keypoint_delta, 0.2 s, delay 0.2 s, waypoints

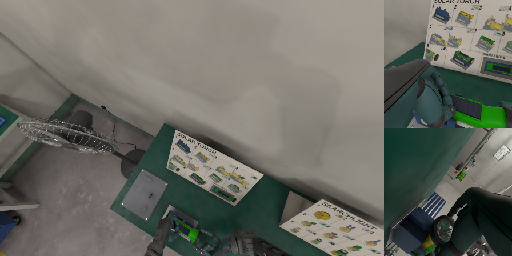R 31 907 -190, -88 1 48, -47 16 -87, 41, tips 14 7 124, 15 82 126, 6 45 63, -10 42 56. L -63 891 -130, 54 84 7, 13 0 -99, 0, tips 19 -39 104, 20 -53 105, 6 -44 65, -10 -42 58. Base. Head 6 69. Camera 1790, 0 93 36, 100 0 0

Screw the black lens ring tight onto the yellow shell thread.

R501502498489452482511546522t500496500i500507500m500499507r500498507 L500505500498500500498500500t499500501i500499501m500500500r500500500 B500500500 E500500
